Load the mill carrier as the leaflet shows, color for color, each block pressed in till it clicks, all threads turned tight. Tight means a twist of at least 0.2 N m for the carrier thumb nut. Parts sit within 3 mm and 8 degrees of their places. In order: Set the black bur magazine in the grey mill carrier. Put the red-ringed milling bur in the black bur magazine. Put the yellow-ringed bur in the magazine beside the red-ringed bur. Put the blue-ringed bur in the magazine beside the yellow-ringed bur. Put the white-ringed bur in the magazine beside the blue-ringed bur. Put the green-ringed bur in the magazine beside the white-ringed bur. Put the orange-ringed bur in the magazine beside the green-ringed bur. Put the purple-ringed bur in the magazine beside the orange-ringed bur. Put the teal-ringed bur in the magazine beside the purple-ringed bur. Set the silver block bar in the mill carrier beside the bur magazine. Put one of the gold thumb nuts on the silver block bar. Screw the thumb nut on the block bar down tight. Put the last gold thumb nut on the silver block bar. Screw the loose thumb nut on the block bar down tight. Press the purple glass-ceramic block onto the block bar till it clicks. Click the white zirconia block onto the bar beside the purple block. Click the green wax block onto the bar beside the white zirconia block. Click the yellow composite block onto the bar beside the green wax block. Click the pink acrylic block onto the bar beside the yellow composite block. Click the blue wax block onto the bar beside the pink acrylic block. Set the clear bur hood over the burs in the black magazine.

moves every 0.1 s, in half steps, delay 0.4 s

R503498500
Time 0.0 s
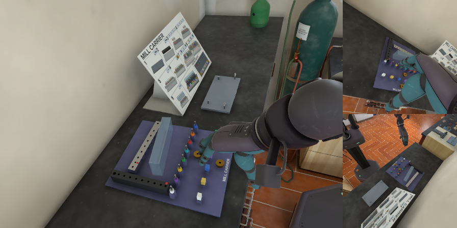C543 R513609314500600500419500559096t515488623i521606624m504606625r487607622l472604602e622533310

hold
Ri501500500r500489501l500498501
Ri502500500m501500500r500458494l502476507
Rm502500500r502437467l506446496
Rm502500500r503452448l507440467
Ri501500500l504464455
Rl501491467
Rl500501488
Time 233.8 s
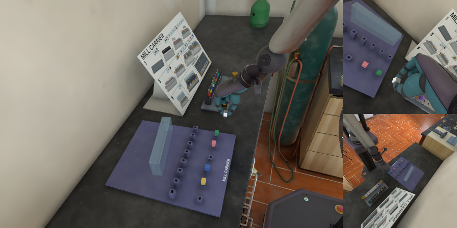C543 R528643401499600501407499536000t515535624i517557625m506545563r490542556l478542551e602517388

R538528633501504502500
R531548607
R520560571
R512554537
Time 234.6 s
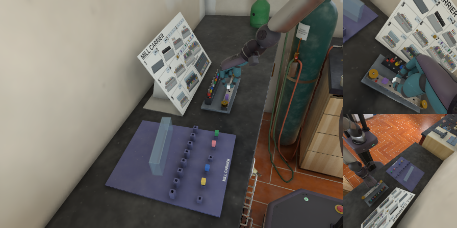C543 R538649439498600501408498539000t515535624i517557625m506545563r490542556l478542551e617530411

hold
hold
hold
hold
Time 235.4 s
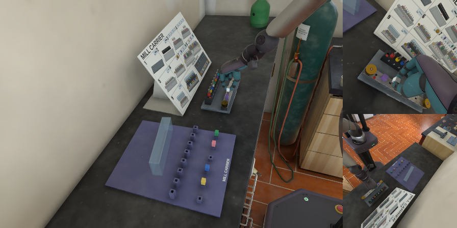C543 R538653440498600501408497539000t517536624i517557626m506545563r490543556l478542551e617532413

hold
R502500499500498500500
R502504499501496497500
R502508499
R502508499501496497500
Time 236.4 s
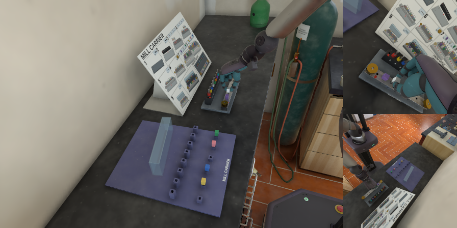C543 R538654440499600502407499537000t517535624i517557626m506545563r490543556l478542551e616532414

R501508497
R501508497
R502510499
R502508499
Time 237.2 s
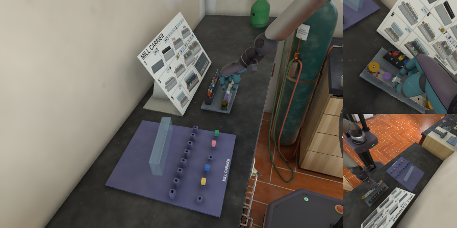C543 R538656440499600502407499537000t517535624i517557626m506545563r490543556l478542551e615534415

R502502499t502524490i503476489l500500501
R502504499t504532485i506468483
R502508499t504533484i506467482
R501510497l501500500
R501514497
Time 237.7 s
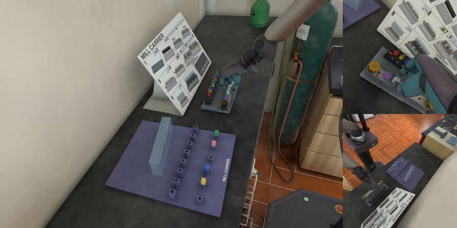C543 R539657440499600502407499537000t517535624i517557626m506545563r490543556l478542551e615534415

R501520497i507468482
R501520497
hold
R504508498
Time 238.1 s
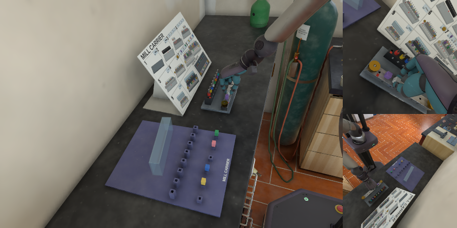C543 R538658440499600502407498537000t516536624i516556625m506545563r490543556l478542551e615535416

R504498498
R504496498
hold
hold
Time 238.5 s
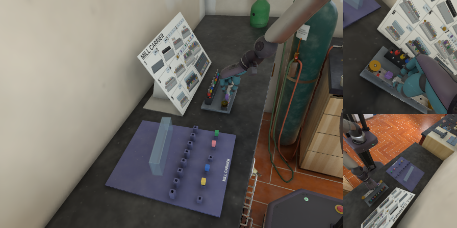C543 R538658440499600502407498537000t516536624i516556625m506545563r490543556l478542551e615536416

hold
Rt502525489i505474488
Rt501509497i502491497
Rt500499500i500501500
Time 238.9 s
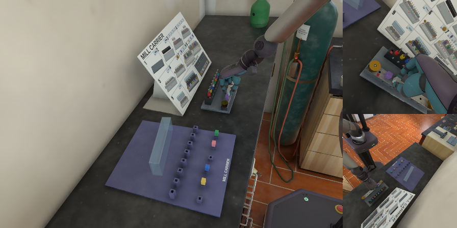C543 R538658440499600502407499537000t516536624i516557625m506545563r490543556l478542551e615535416

Rt500497500i499503500
Rt500495500i499504499
Rt500493500i499506499m500500502r500498503l501498502
Rt499495500i499506499m500499507r500497504l500499503
Ri499503500m500499505r500498506l500498505
R499496498l500499504
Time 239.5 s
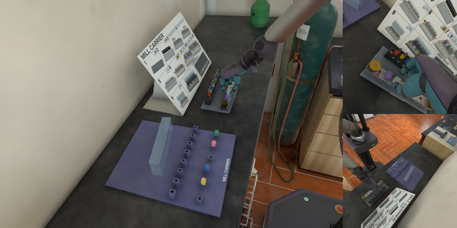C543 R539658440499600502407499537005t516533624i516560626m506545563r490543556l478542551e615535416

R497478495i500499501m500499504
R496458487r500500502l500500502
R485444456i500499500r500500502
R472442422m500501502r500500502l500500502
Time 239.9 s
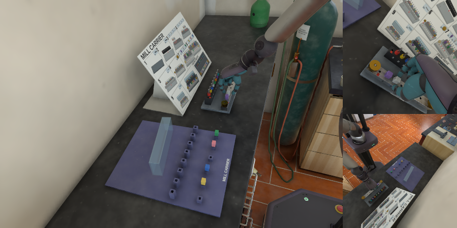C543 R539658440499600502407499537012t515528624i515566625m506543569r490540562l478540556e615535416

R459454391r500500502
R454466376m500501502l501500501
R452476368499500498500e430456419
R451482366497498499500e428462415
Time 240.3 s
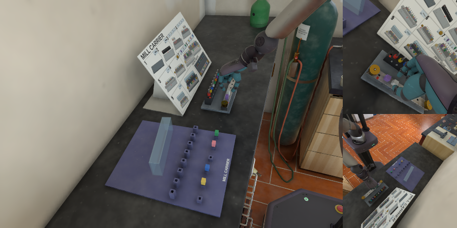C543 R537651435499600502407498537011t515528624i515565626m507543573r490540565l478540558e614529410

R452484363e428466411
R451486366e428470404
R451496366e427480407
R454508373e426492419
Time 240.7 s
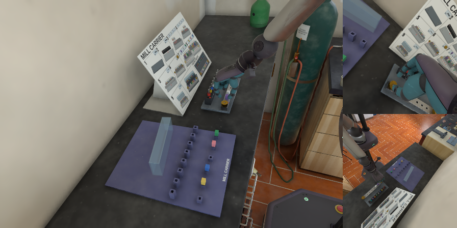C543 R529647416499600501407499536011t515528624i515565625m507543574r490540566l479540559e603521397

R465526403
R479538435499500498500
R491536469
hold
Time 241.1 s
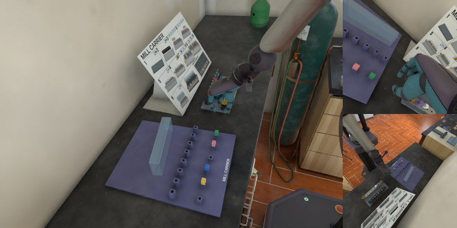C543 R521646395500600500407499536011t515528624i515565625m507544574r490540566l479540559e592518383

hold
hold
R502500499
hold
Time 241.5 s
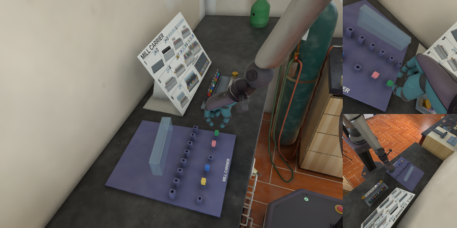C543 R518651387501600500407500536011t515528624i515565625m507544574r490540566l479540559e584520381

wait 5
R504510503
R504522504499502503500
R503534505
R502538504
R502536499
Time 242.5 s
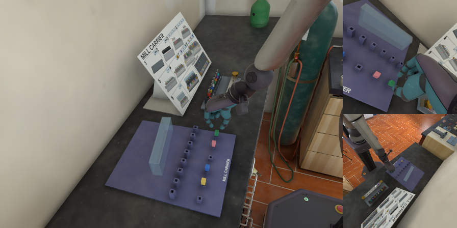C543 R518652387500600500407500536011t515528624i515565625m507544574r490540566l479540559e584521382

R503528501
R502518499
hold
R502504499
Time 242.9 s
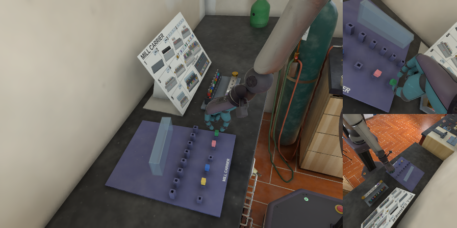C543 R518657388500600500407500537011t515528624i515565625m507544574r490540566l479540559e581525387

hold
hold
hold
Rt500504500i501495500
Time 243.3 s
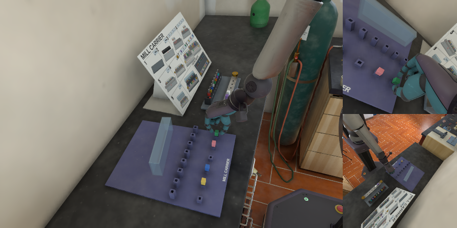C543 R518660388499600500407500537011t515528624i515565625m507544574r490540566l479540559e579527389

hold
Ri501495500
Rt500503500i500495500
Ri500495500
Rt500503501i500495500
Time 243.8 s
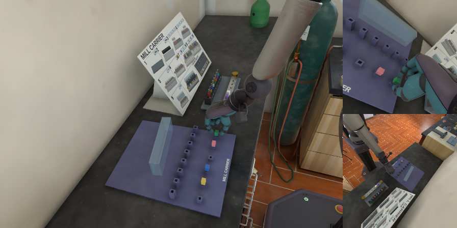C543 R518660388499600500407500537008t515530624i516563626m507544574r490540566l479540559e579527389

Rt500501500i500497499
Rt501507498i502492497m500500498r500500499l500500499
Rt501513495i502486494m500500497r500500497l500500497
Rt501515494i502485494m500500497
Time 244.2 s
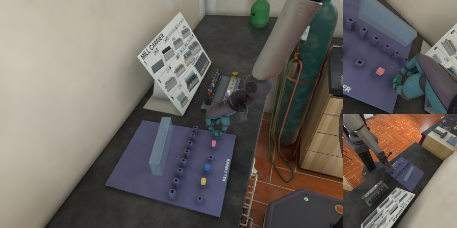C543 R518660388499600500407500537003t515533624i516558626m507544574r490540566l479540559e579527389

R502494499t502516495i503485494m500500497r500500497l501500497
R502478499m500500497r500500497
R504458504m500500497r500500497l501501498
R513440525t501515495m500500497r500500497l500500498
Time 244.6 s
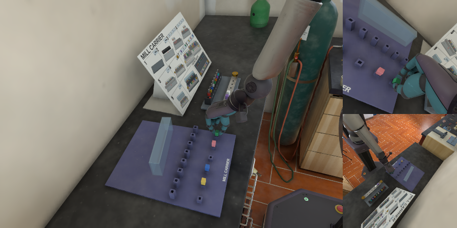C543 R518660388499600500407500537001t515534624i516556625m507544572r490540564l479540557e579527389

R523430551
R536438585500502500500m500500497r500501497l500500498
R546452611
R553466628t503515495m500500497l500501498
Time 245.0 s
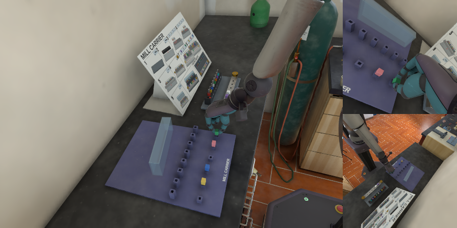C543 R518656388499600500407499537000t515534624i517556625m507544568r490540560l479540555e582524386

R555474636501502502500m500501498r499501499
R555478638
R558482639
R558486639m500500499r500501499l500501499
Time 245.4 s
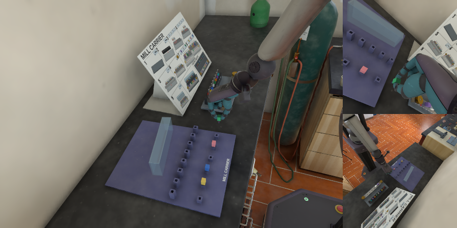C543 R523647400499600500407499537000t515534624i517556625m507544565r491541557l479540552e595519389

R557492637501502502500
R554510632
R548532619
R537550587
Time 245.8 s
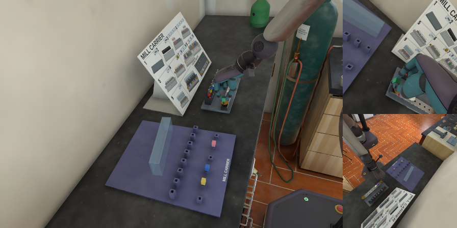C543 R531644421499600500407499538001t515534624i517556625m507545563r490542557l478541551e609522400

R523558551
R512544523
hold
hold
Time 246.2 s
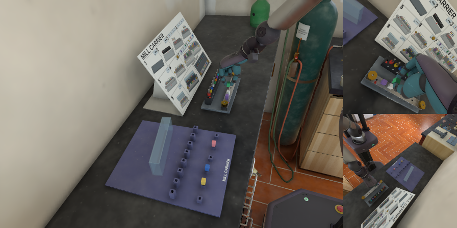C543 R539646441498600500408498539001t515534624i517556625m507545563r490542556l478542550e619529411

hold
R503500496
hold
R501500497500502500500
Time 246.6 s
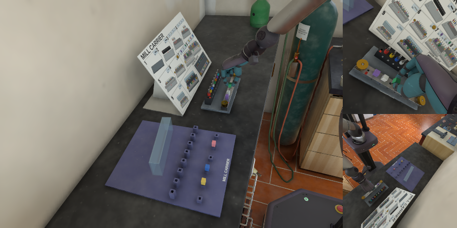C543 R541653446498600500408498539001t515534624i517556625m507545563r490542556l478542550e620534416

R500502496502510499500
R500506496504518498500t504515495r500501500
R500506496504518498500
R501506497
R501504497
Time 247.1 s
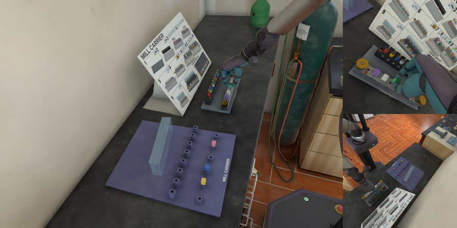C543 R541653446498600500408498539001t515534624i517556625m507545563r490542556l478542550e620534415

R502504499
R501504497
R501504497
R501506497
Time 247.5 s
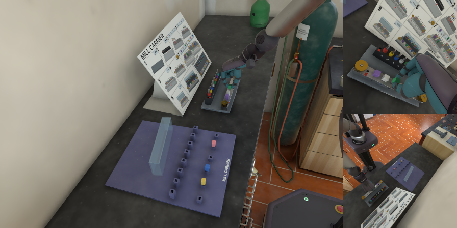C543 R541654446499600502411498546001t517534624i517556625m507545563r490543556l478542550e614532413

R502508499
R502510499
R502510499
R501508497
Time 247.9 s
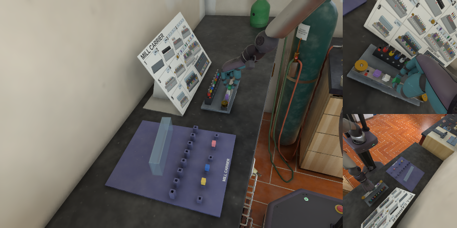C543 R541655446499600502412498547001t517534624i517556625m507545563r490543556l478542550e614532413

R501504497
hold
hold
hold
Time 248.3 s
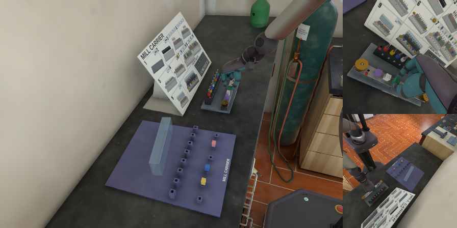C543 R541657446499600502412498547001t517534624i517556625m507545563r490543556l478542550e614534415

hold
hold
R500498496
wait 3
R501500497t503519493i502482493l500500501
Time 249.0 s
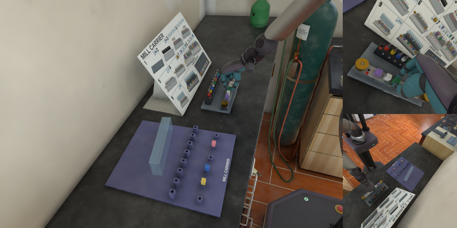C543 R541657446499600502412498547001t517534624i517556625m507545563r490543556l478542550e614534415

R501502497t504529486i504472486m500500501
R501506497t505533484i506469483
R501510497t505533484i507468482
R501516497i507467482
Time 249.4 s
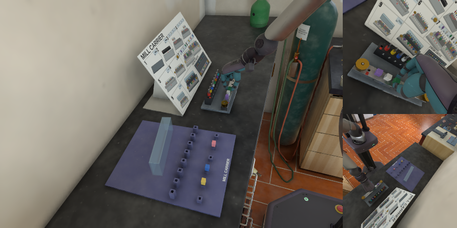C543 R541657446499600502412498547001t516534624i517556625m507545563r490543556l478542550e613534415

R501522497m500500499
R501524497
R501520497
R501510497t503532484i507467481
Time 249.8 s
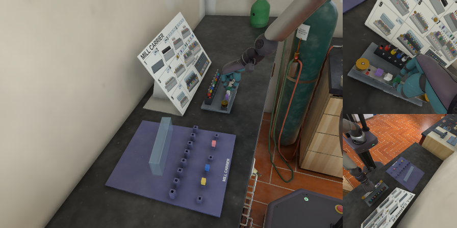C543 R541658446499600502412498547000t516536624i516556625m507545563r490543556l478542551e613534415

R501500497
R501498497
hold
hold
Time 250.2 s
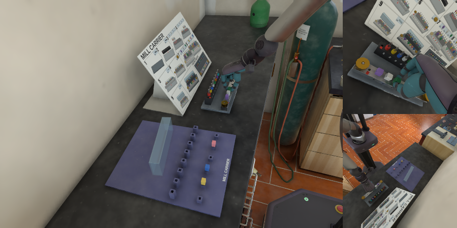C543 R541658446499600503412497547000t516536624i516555625m507545563r490543556l478542551e613535416

hold
Rt503525490i505474487
Rt501509498i502491497
Rt500499500i500501500
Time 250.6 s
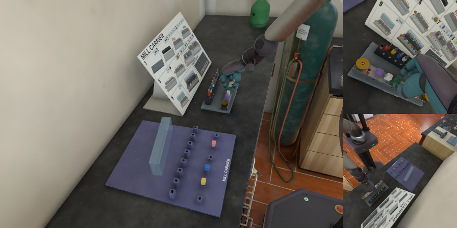C543 R541658446499600502412498547000t515535623i516556625m507545563r490543556l478542551e613534415

Rt500497500i499503500
Rt500496499i499505499
Rt500493500i499508500m500499505r500498503l501498502
Rt500496500i499507500m500499504r500499503l500499503
Rt500499501m499499508r500498506l501498505
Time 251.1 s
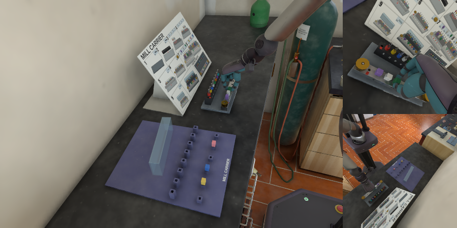C543 R541658445499600502412498547003t515533624i516558626m507545563r490543556l478542551e613534415

R501494497i500501500r500499504l500500504
R500476491m500501504l500500502
R495454480i500499500m500500502r500500502l500500502
R482444446500498500500m500500502r500500502
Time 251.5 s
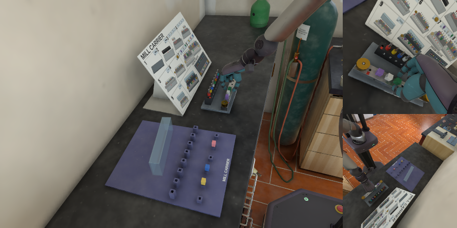C543 R541658445499600502412498547012t515528624i515566625m507543568r490541560l478540555e613534415

R466446410500496500500m500500502r500500502
R456460377499494498500r500500502l501500501
R448474360500494500500e437454424
R447484354500494500500m500500501
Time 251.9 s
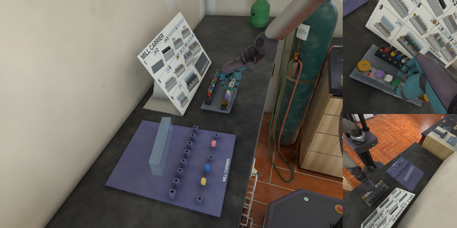C543 R540653443499600502412498547011t515528625i515566625m506543572r490541564l478540558e613530411

R448490351498494501500l500499501
R450490351499494498500
R447490350499494498500
R447490350500494500500
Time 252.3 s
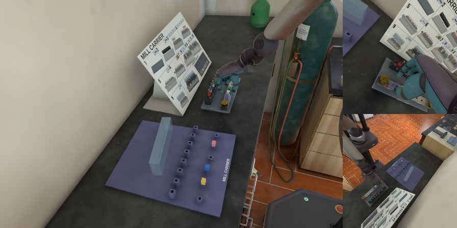C543 R532648423499600502410498544011t515528625i515565625m506543574r490541566l479540559e604523399

R447490350500494500500
R448492352498494501500
R446490352498494501500
R446490352498494501500e453496392
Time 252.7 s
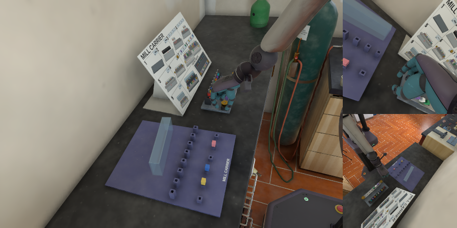C543 R524647401500600501409499541011t515528625i515565625m506543574r490541566l479539560e592518385

R446490351500494500500e459498391
R447490350500494500500
R447492350499494498500
R448500352499494498500
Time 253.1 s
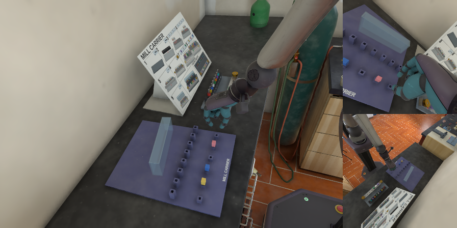C543 R515646378499600501408499538011t515528625i515565625m506543574r490541566l479539560e584517369

R452512359499494498500
R464530388500494500500
R476544425498496501500
R488538459
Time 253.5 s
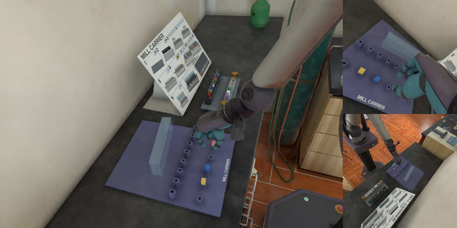C543 R506645355500600501407500535011t515528625i515565625m506543574r490541566l479539560e578517353

hold
hold
hold
hold
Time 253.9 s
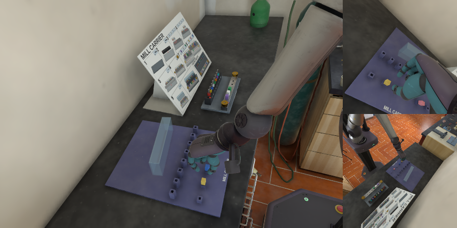C543 R501650341500600500406500533011t515528625i515565625m506543574r490541566l479539560e571522346

hold
hold
hold
R503498505
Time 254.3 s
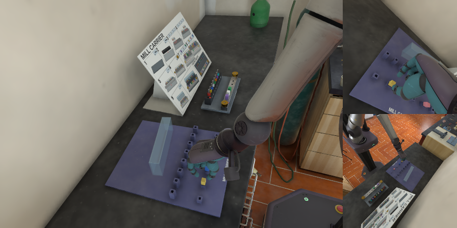C543 R501652340500600500406500533011t515528625i515565625m506543574r490541566l479539560e570523346

hold
hold
R504500503
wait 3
R504508503500498500500
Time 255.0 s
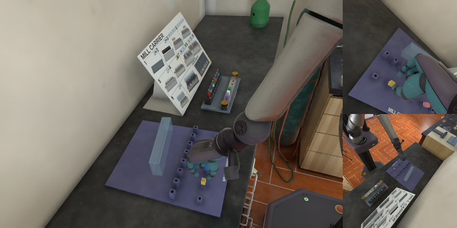C543 R501652340500600500406500533011t515528625i515565625m506543574r490541566l479539560e570523346

R504520503
R504532503
R504536503
R503534501
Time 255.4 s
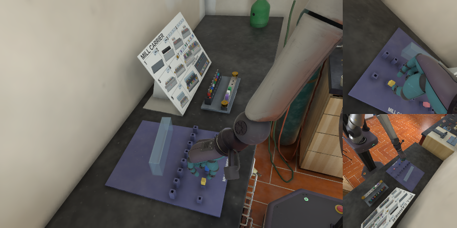C543 R501652340500600500406500533011t515528625i515565625m506543574r490541566l479539560e570523346

R503528501
R503518501
hold
hold
